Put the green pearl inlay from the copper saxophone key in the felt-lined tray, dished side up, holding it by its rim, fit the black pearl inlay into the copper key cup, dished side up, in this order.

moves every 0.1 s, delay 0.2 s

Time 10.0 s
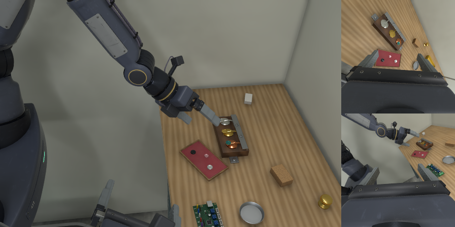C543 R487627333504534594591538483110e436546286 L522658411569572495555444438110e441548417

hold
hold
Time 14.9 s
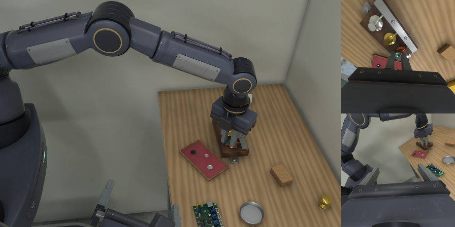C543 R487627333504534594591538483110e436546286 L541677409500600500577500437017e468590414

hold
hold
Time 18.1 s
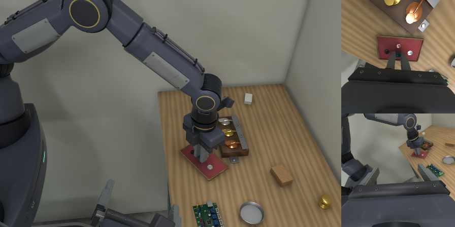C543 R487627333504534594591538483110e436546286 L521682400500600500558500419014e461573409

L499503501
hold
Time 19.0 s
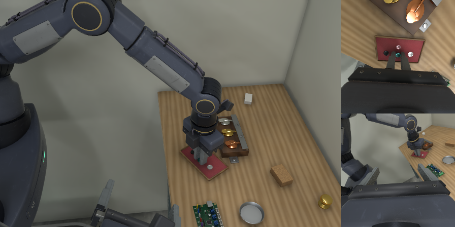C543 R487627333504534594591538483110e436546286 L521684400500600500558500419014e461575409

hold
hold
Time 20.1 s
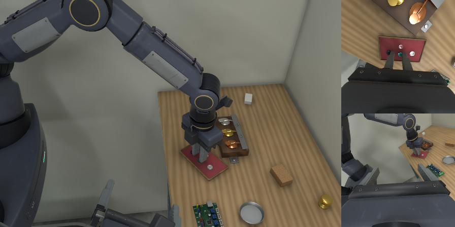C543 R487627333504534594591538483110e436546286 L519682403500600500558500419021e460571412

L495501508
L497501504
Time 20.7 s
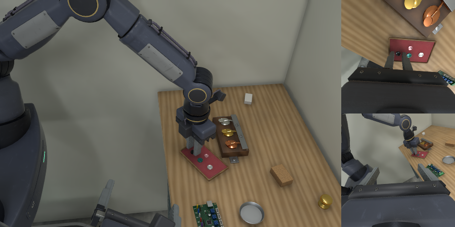C543 R487627333504534594591538483110e436546286 L516682407500600500558500419021e459570414

L498502501
L498504501
L498505501
L499503500
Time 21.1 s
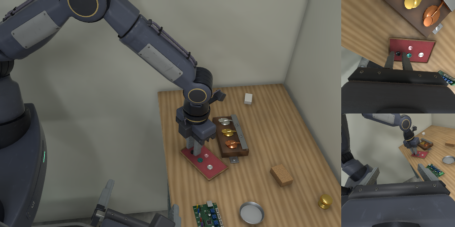C543 R487627333504534594591538483110e436546286 L516683407500600500558500419021e459570414

hold
L500500500
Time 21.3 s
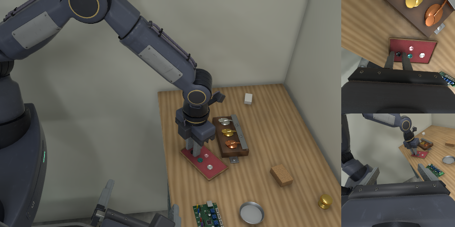C543 R487627333504534594591538483110e436546286 L516684407500600500558500419021e460571414

hold
L499500501
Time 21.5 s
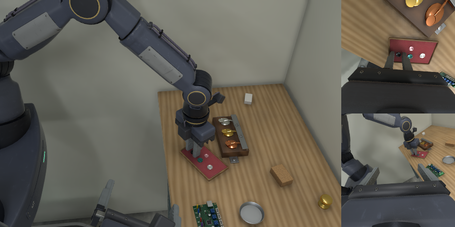C543 R487627333504534594591538483110e436546286 L516684407500600500558500419021e460571414

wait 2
L499499500500500500488
hold
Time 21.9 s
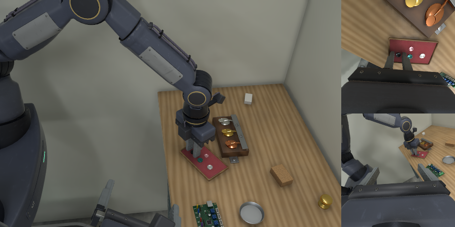C543 R487627333504534594591538483110e436546286 L516684407500600500558500419021e460571414

hold
hold
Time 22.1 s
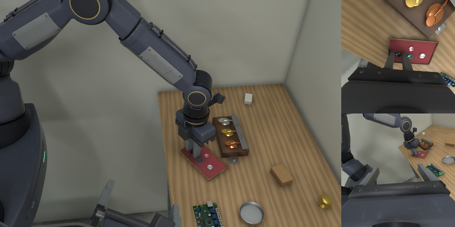C543 R487627333504534594591538483110e436546286 L516684407500600500558500419015e460571413

hold
L499499501499500500495
hold
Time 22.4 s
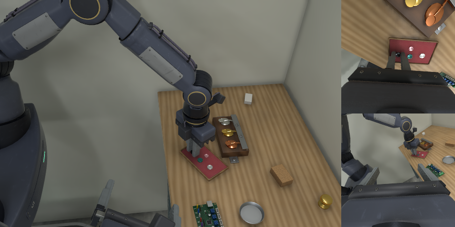C543 R487627333504534594591538483110e436546286 L516684407500600500558500419014e460571413

hold
hold
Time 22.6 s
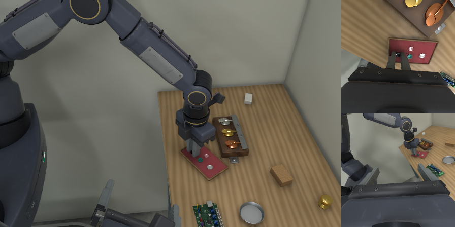C543 R487627333504534594591538483110e436546286 L516684407500600500558500419014e460571414

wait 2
L499497501
L499494501
L500490501
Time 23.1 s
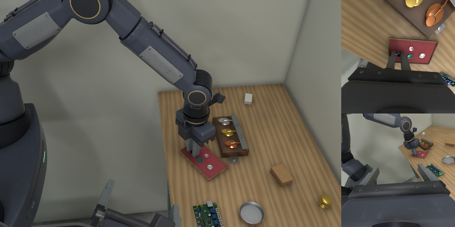C543 R487627333504534594591538483110e436546286 L516684407500600500558500419014e460571414

L501486501
L508481501500497500500
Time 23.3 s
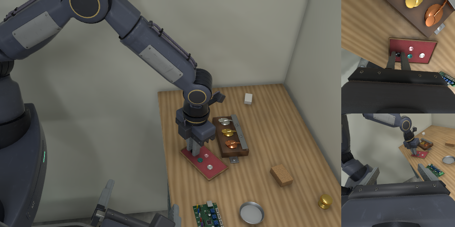C543 R487627333504534594591538483110e436546286 L516683407500600500558500419014e460570414

L516478502500493500500
L527479503500490500500
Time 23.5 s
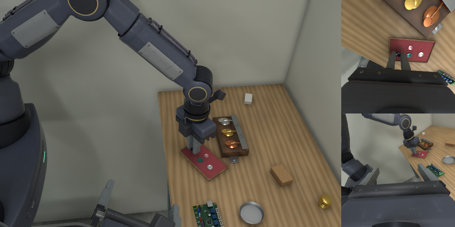C543 R487627333504534594591538483110e436546286 L517681407500600500558500419014e459569414

L536484504500488500500
L541493505500487500500
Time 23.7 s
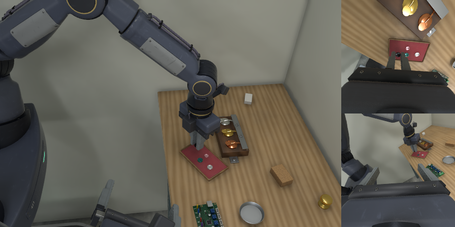C543 R487627333504534594591538483110e436546286 L520676407500600500562500422014e459569414

L541501506500487500500
L530506505500491499500
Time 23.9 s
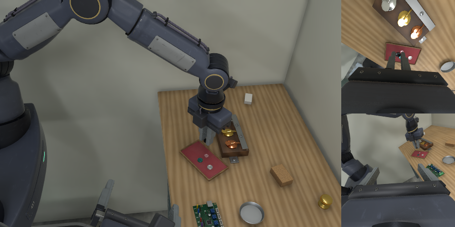C543 R487627333504534594591538483110e436546286 L529672408499600500570500429014e463576414

L517507503500496499500
L507505501
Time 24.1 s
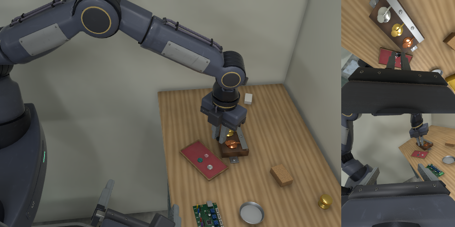C543 R487627333504534594591538483110e436546286 L538673409499600500576501435014e466585414

L503504500
L500503500
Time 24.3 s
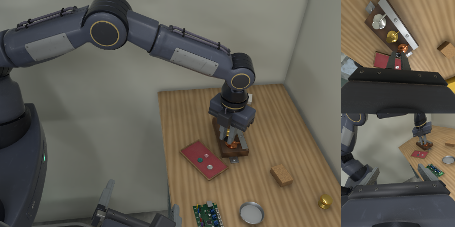C543 R487627333504534594591538483110e435546286 L540674410499600500577500436014e467586414

hold
hold
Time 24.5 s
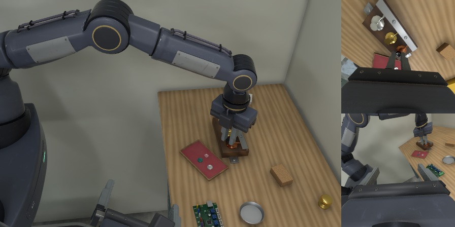C543 R487627333504534594591538483110e435546286 L541676409500600500577500436014e468589414

hold
hold
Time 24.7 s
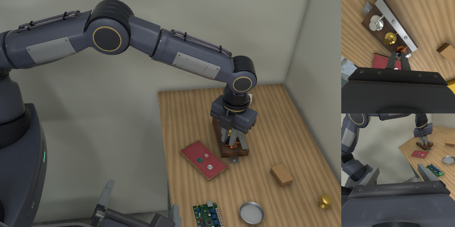C543 R487627333504534594591538483110e435546286 L541676410500600500577500436014e468589414

hold
L499499500
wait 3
L499500501
